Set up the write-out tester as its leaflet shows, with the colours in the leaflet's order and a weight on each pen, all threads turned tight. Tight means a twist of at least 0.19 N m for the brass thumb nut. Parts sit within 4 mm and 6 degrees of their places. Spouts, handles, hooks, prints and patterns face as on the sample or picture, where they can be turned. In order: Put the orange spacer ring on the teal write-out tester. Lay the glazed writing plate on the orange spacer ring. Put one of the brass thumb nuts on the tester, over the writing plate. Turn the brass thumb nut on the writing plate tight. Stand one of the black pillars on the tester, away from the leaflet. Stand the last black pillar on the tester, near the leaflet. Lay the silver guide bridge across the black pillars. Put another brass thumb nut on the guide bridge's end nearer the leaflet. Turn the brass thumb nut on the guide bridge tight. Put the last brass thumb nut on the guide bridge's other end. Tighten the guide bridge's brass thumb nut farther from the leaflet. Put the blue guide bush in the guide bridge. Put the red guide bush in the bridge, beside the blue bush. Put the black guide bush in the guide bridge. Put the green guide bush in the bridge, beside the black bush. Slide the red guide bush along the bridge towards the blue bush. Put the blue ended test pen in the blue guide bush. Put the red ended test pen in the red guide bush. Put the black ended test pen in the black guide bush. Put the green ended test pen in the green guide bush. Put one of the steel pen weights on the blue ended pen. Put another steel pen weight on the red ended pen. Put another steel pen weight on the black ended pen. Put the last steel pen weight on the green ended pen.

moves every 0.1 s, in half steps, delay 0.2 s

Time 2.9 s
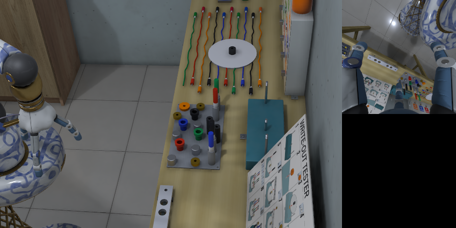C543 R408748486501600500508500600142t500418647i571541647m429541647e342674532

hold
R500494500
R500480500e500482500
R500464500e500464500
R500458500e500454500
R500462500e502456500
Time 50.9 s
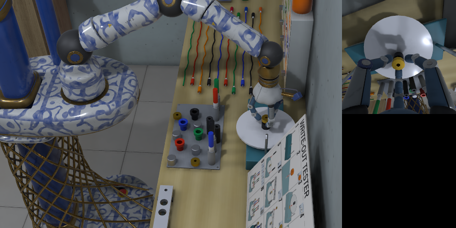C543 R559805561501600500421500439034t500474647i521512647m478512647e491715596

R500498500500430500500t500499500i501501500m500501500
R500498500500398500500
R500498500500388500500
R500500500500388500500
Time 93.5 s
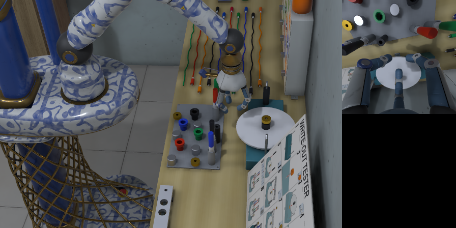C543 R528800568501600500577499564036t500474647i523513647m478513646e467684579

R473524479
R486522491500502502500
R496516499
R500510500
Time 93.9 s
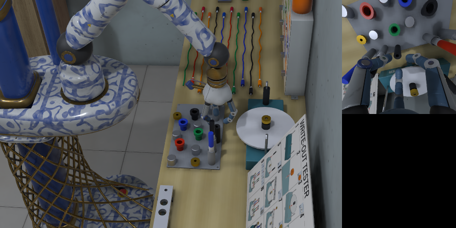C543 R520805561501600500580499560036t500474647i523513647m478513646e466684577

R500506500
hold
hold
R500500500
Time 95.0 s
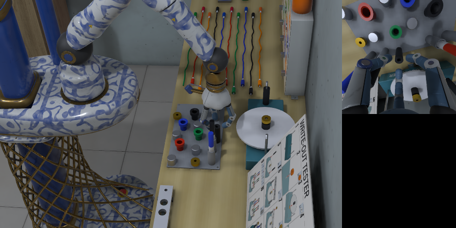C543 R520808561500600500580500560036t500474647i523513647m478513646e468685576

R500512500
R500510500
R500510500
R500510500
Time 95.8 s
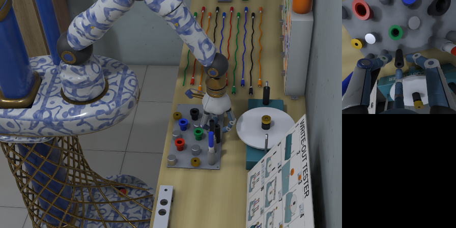C543 R520813561500600500580500560036t500474647i523513647m478513646e470688575

R500506500
hold
hold
Rt500504499i497499500m502499500
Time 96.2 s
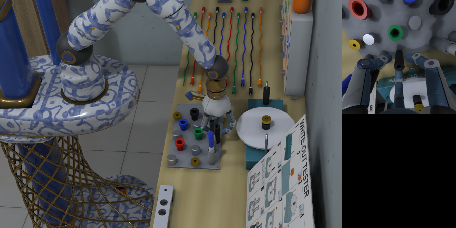C543 R520814561500600500580500560036t500474647i523513647m478513646e471689575

Rt500506499i495498500m504498500
Rt500506500
Rt500504500i495497500m504498500
Rt500504500i495497500m504498500
Rt500505500i495497500m504498500
Rt500505500i495497500m504498500
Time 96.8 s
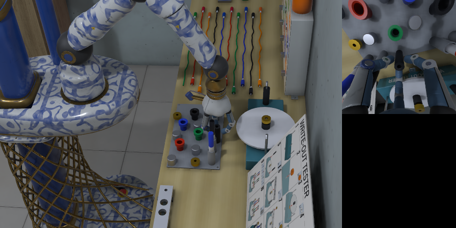C543 R520814561500600500580500560024t500481647i517510647m482510646e471689575

Rt500499500i499499499m504498500
Rt500504498i493496496m506496497
Rt500510495i486492492m512493493
Rt500513494i484491491m514492492
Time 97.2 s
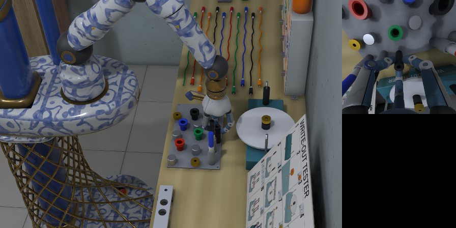C543 R520814561500600500580500560019t500482647i515509647m485509647e471689575

Rt500510495i487493493m511494494
hold
Rm510493494
hold
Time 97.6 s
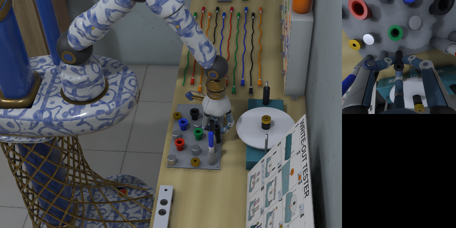C543 R520814561500600500580500560017t500484646i514508646m486509646e471689575

hold
hold
hold
R500486500
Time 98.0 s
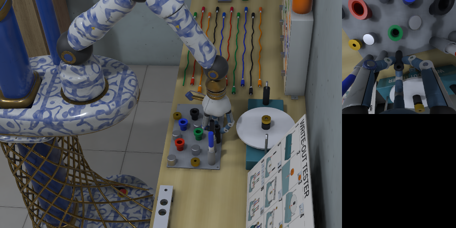C543 R520814561500600500580500560017t500484646i514508646m486508646e471689575

R500470500
R500446500500498498500
R502426498500494500500
R507410494500492500500
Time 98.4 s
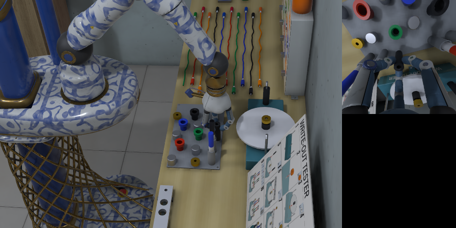C543 R520808561501600500580499560017t500484646i514508646m486508646e467685576

R512402491500492500500t500511495i486492492m512492493
R521400483500492500500t500512494i484491491m514491492
R530406477500490502500t500514494i483490490m515490491
R544418466500490502500t500514493
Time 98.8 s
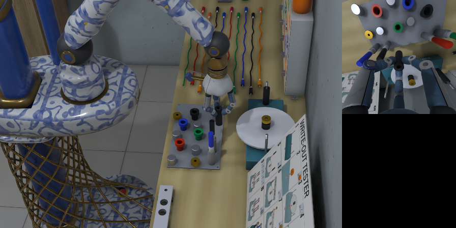C543 R523788559501600500576499565016t500484646i514508646m486508646e458678577

R558434455500490500500
R570460444500490500500
R577482439500490500500
R579498438500492500500
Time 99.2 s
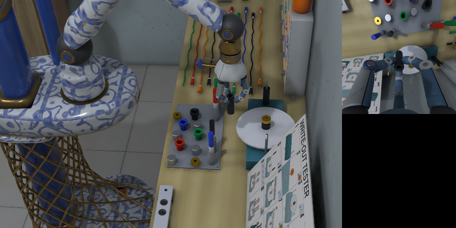C543 R534773550501600500571499571016t500484646i514508646m486508646e462681574

R575506441500492498500
R567510447500492498500
R556514455498494498500
R538520467498496498500
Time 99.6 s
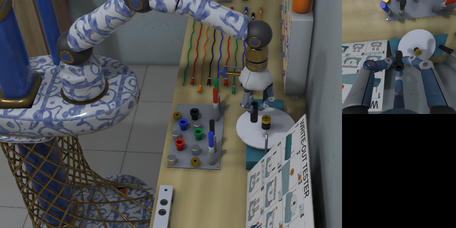C543 R550773538500600501566499575016t500484646i514508646m486508646e475696566

R525522481500496498500
R512520491t500511495i486491492m513491493
R504516497t500509496i488493494m510493494
R500510500
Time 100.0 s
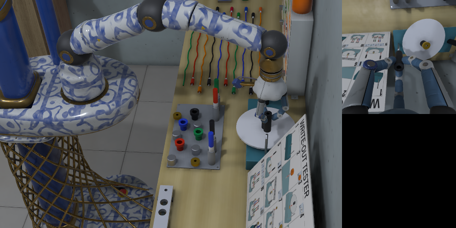C543 R556778533500600500564499577016t500484646i514508646m486508646e480706563

R500504500
R500502500
hold
hold
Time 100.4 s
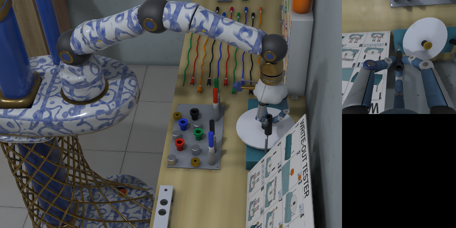C543 R556779533501600500564499577017t500484646i514508646m486508646e480706562

hold
R498502500500500502500
R498504498
R498506498500500502500
R500508500
R500508500
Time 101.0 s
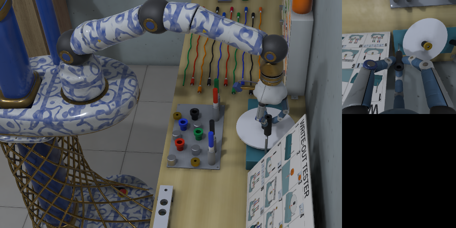C543 R556780533500600500564500577017t500484646i514508646m486508646e481707562

R500508500
R498508500
R500510500
R500506500
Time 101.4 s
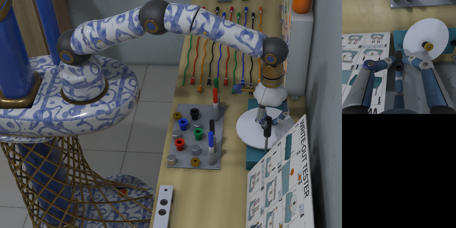C543 R556782533500600500564500577017t500484646i514508646m486508646e481707562

hold
hold
R500512500
R500528500
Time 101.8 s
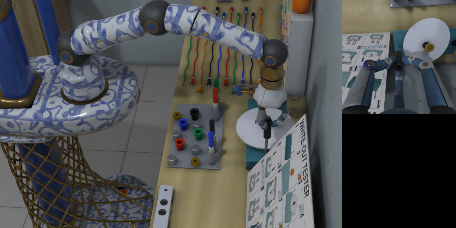C543 R556783533500600500564500577017t500484646i514508646m486508646e481707562

R500540500
R498546500
R498550500
R500552500
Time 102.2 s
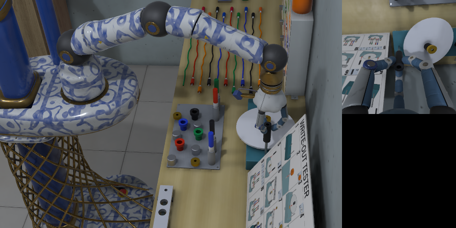C543 R556789533499600500564500577017t500484646i514508646m486508646e482710562

R500550500
R500546500
R500536500
R500524500
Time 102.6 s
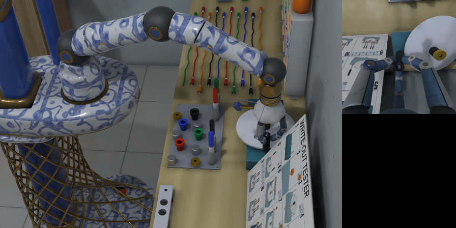C543 R556800533499600500564500577017t500484646i514508646m486508646e484714561

R498512500
hold
Rt500510495i487492493m511492494
Ri488492494m510492495
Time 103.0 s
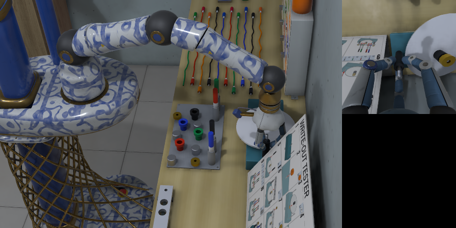C543 R555805533500600500564500577017t500484646i514508646m485508646e484715561

Rt500508496i491494495m508494496
Rt500503499i497498499m503498499
Rt500499500i501500500m500500499
Rt500498500i501501500m499501500
Rt500498500i501501500m499501500
Rt500498500i502501500m498501500
Rt500495500i506503500m495502500
Rt500495500i505503500m495502500
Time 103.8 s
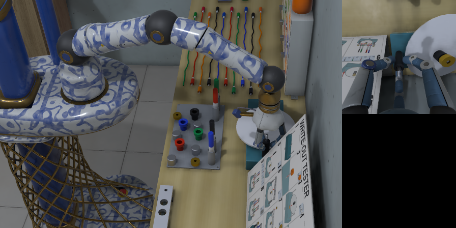C543 R555805533500600500564500577022t500481646i516509647m483510646e484715561

Rm497501500
hold
hold
hold
hold
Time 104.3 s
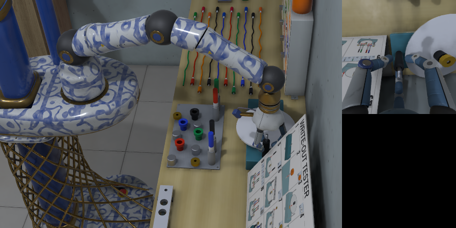C543 R555805533500600500564500577032t500477646i521512647m479512646e484715561

hold
R502484500
R502466500
R500450500
R500442498t500497500i503501499m497502500
R493446495500504500500t500491500i507504499m493505500
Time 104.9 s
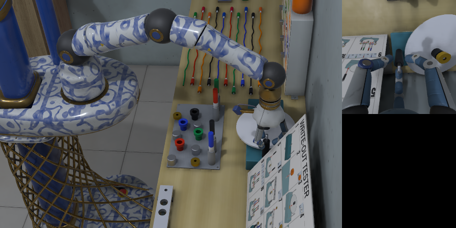C543 R556799533500600500564500577032t500477646i521512647m479512646e483712561

R481462488500508502500t500486500i512507500m488507500
R457482470498516500500t500483500i515508500m486508500
R433498453498524500500t500487500i512507500m488507500
R414510442500530500500
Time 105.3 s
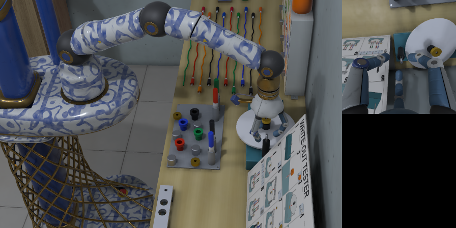C543 R551790530500600500569500572058t500462647i531518646m469518646e480706561

R412518439500532500500e462462484
R409522437500532500500e466468485
R409524437500532500500
R409526437500532500500
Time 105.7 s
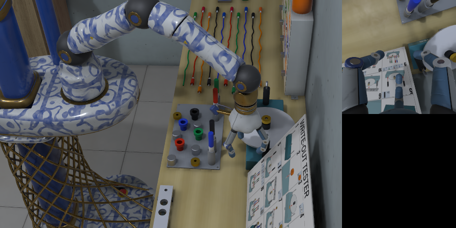C543 R533794517500600500584500555073t500455646i539522646m461522646e471697557

R410528439500532502500
R410526439500532502500
R409526437500532500500
R409526437500532500500
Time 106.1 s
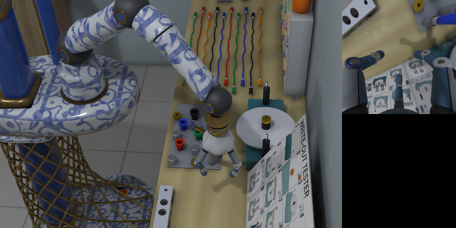C543 R513800504500600500594500533073t500455646i539522646m461522646e464694551

R410528439500532500500
R410530439498532500500
R412530441498532500500
R421528447500528500500
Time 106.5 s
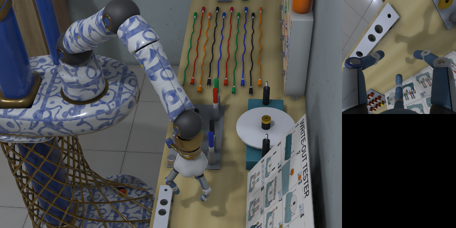C543 R494806490501600500600499510073t500455646i539522646m461522646e458694544

R433526453500524500500
R450526466500520500500
R466526476498514500500
R483522487
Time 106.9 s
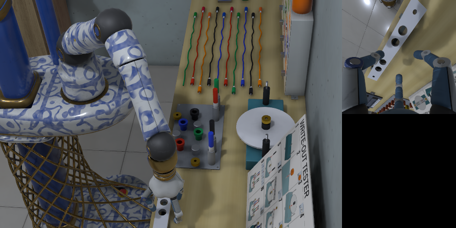C543 R479812480501600500600499491074t500455646i539522646m461522646e453697536

R493518497500502500500
R500510500
R500506500
hold
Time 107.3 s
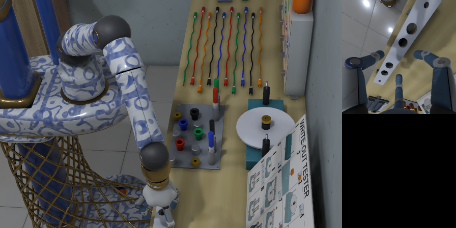C543 R477816478501600500599499488074t500455646i539522646m461522646e453700534

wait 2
R500502500
R500506498
R500510498
R500512500
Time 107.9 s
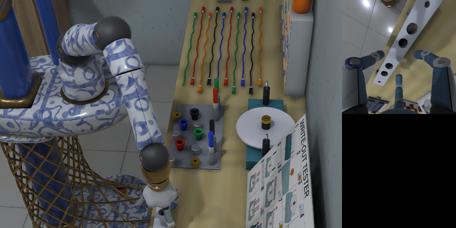C543 R477817478501600500599499488074t500455646i539522646m461522646e453700534

R500512500
R500510500
R500510500
R500510500
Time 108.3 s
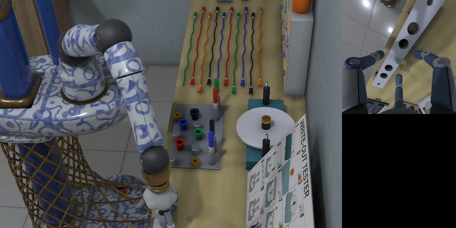C543 R477819478501600500599499488074t500455646i539522646m461522646e454702533

R500512500
R500512500
R500510500
R500510500
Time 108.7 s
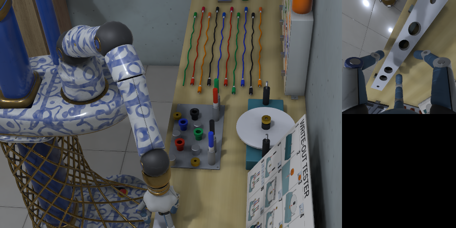C543 R477822478501600500599499488074t500455646i539522646m461522646e454703532

R500510500
R502510502
R500508502
R500504500
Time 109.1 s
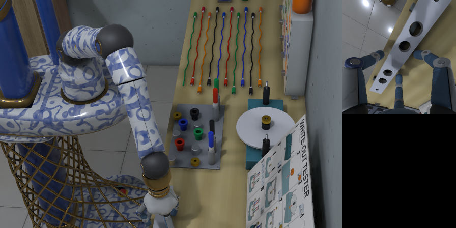C543 R477824478501600500599499488074t500455646i539522646m461522646e455705531

hold
hold
Rt500505500i495497500m505497500
Rt500511500i491495500m509494500
Rt500512500i490494500m510494500
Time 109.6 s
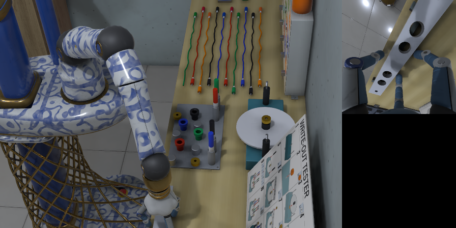C543 R477825478501600500599499488073t500455646i539522646m461522646e455705531

Rt500502500i498499500m502499500
Rt500503499i494497499m506497499
Rt500509497i489493496m511493496
Rt500512496i485491494m515491494
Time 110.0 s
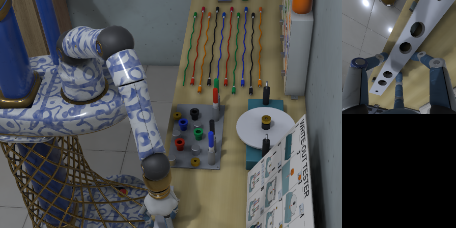C543 R477825478501600500599499488057t500464647i531518646m469518646e455705531

Ri489492496m511492496
Rt500515496i489491497m511491497
Ri491491497m509491497
Ri492490497m508490497
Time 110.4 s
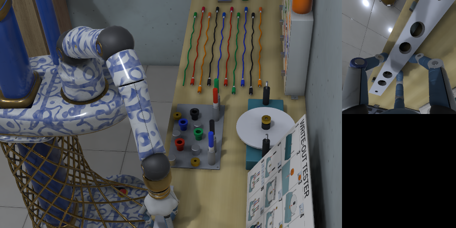C543 R477825478501600500599499488046t500465646i524516644m476516644e455705531

hold
hold
hold
Ri493489496m507489496
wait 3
R500486500i494488496m506488496
R500468502
R505438505
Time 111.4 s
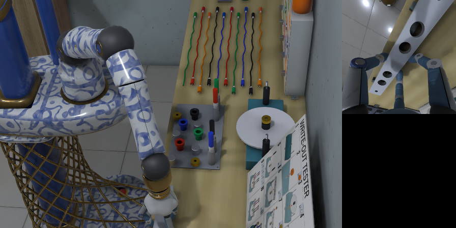C543 R477825478501600500599499488046t500465646i524516645m476516645e454705531

R510414510
R521404520
R534404534i495489497m505489497
R549414547
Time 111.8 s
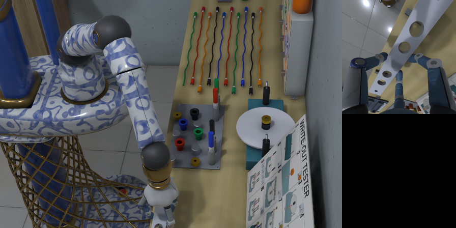C543 R479811480501600499599499488046t500464647i524515645m476515645e453695538

R559428559
R569446565
R574458570i496489497m504489497
R575468574
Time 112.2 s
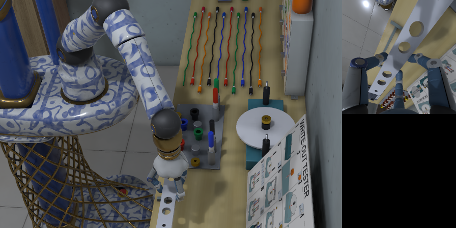C543 R489794490501600499599499488046t500464647i524515645m475515645e454686550

R575476576
R577480576
R579480575500502500500
R579480575
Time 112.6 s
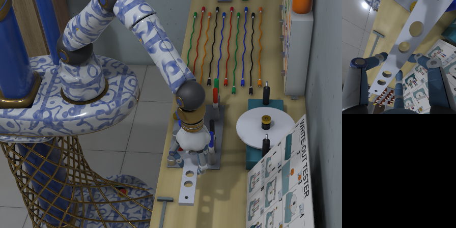C543 R506788507501600500599499488046t500464647i524515645m475514645e459684559

R577482576
R577482576
R577480576
R577480576e535518538
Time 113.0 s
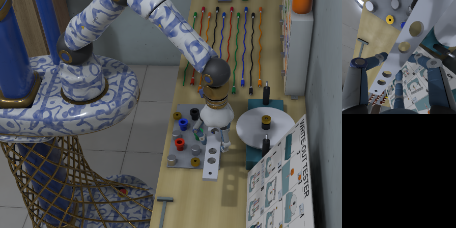C543 R522784523501600499599499487046t500464647i524515645m475514645e465685567

R577482576
R577484576
R575486576
R578492578
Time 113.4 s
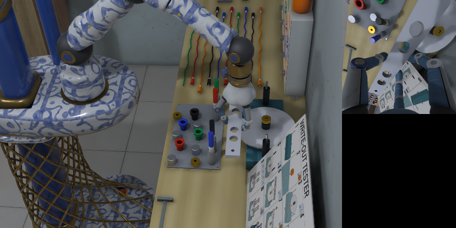C543 R539780540501600499599499487046t500464647i524515645m475514645e472690575

R577500576500500500500
R570516569
R559530557
R538540537
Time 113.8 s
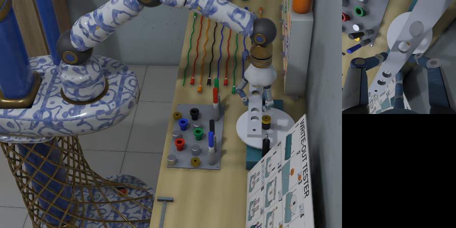C543 R555780556500600499599500487046t500464647i524515645m475514645e481700580

R518544519
R506536507
R500522502
R500510500
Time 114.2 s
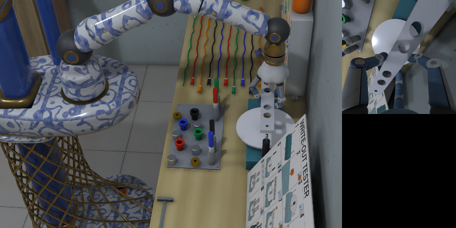C543 R563789563500600499599500487046t500464647i524515645m475514645e486707582

R500504498
hold
R498498500
hold
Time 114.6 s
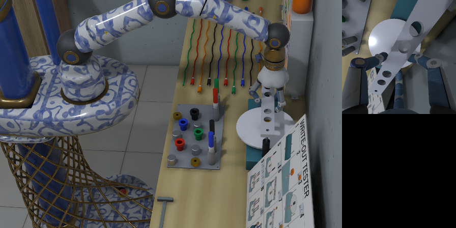C543 R563791563501600500599499487046t500464647i524515645m475514645e486707582

hold
hold
R500498500500500502500t500517494i497489497m503489497
R498498500501500506500
R498502500501498506500
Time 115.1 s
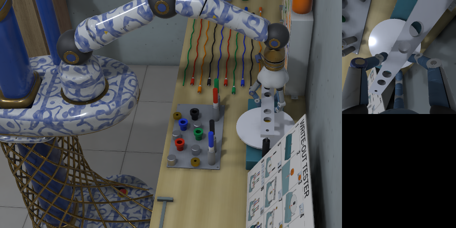C543 R563791563500600500599499487046t500464647i524514645m475514645e487708582

R500504500
R500508500
R498510500
R498510500
